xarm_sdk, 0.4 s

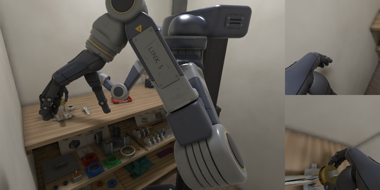R 640 -274 123, 1 -3 -100, 100 -4 1, 39, tips 13 18 124, 25 71 125, 6 73 125, -10 43 56, -22 42 51. L 361 337 326, 0 0 -100, -100 0 0, 96, tips 15 12 123, 21 -106 124, 4 -106 125, -13 -107 122, -28 -104 102. Base. Camera 263 684 480, -12 -94 -33, -99 12 1
right.set_servo_cartesian([639.9, -274.3, 122.9, 179.5, 1.9, 87.9])
right.set_gripper_position(346)
right.move_thumb(13.0, 18.2, 124.3)
right.move_index(24.8, 71.4, 125.3)
right.move_middle(5.5, 73.1, 124.9)
right.move_ring(-10.0, 42.5, 55.8)
right.move_little(-21.8, 41.5, 50.6)
left.set_servo_cartesian([361.3, 337.4, 325.7, 179.8, -0.1, -90.0])
left.set_gripper_position(850)
left.move_thumb(15.0, 12.0, 123.1)
left.move_index(21.1, -105.7, 124.2)
left.move_middle(4.0, -106.2, 125.3)
left.move_ring(-12.5, -106.9, 121.5)
left.move_little(-28.2, -104.4, 102.2)
base.move(0.0, 0.0, 0.0)

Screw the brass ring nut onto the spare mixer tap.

right.set_servo_cartesian([639.8, -273.8, 120.0, 179.4, 1.8, 54.4])
right.set_gripper_position(217)
right.move_thumb(18.5, 49.5, 115.2)
right.move_index(22.2, 55.6, 121.3)
right.move_middle(5.3, 58.3, 120.6)
right.move_ring(-10.5, 42.0, 56.3)
right.move_little(-21.0, 40.7, 51.3)
left.set_servo_cartesian([361.6, 337.2, 325.8, 179.8, -0.1, -90.0])
